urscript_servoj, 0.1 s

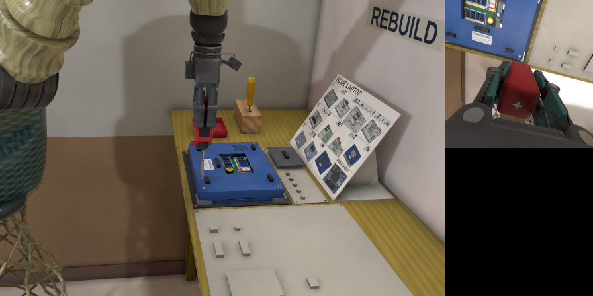R joints 170 38 4 139 -57 -47 -99, 468 -309 239, 0 1 -100, -61 -79 -1, 41. Torso joints 690. Camera -240 -1053 607, 66 63 -40, 71 -71 5
servoj([2.9606, 0.6662, 0.0700, 2.4329, -0.9866, -0.8202, -1.7334])
rq_move(161)
set_torso([0.690])

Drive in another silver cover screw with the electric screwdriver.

servoj([2.9616, 0.6660, 0.0713, 2.4320, -0.9849, -0.8217, -1.7338])
rq_move(183)
